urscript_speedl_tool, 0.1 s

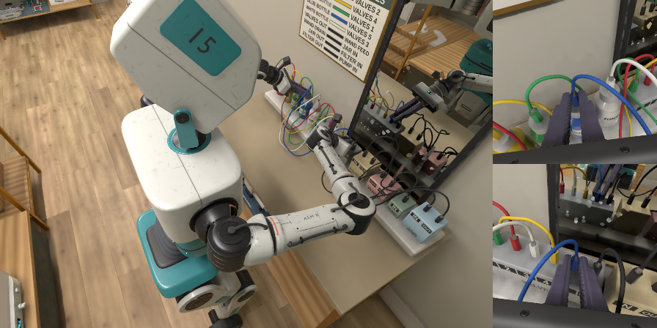R 389 820 772, 62 57 54, 65 1 -76, 13. L 259 780 1016, 81 57 15, 18 0 -98, 13. Base. Camera 942, 0 78 63, 100 1 0

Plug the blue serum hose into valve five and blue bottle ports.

speedl(in_tool([0.000, 0.000, 0.000, 0.00, 0.00, 0.00]), a=5) # right
rq_move(198) # right
speedl(in_tool([0.000, 0.000, 0.000, 0.00, 0.00, 0.00]), a=5) # left
rq_move(198) # left
set_base([0.000, 0.000, 0.00])
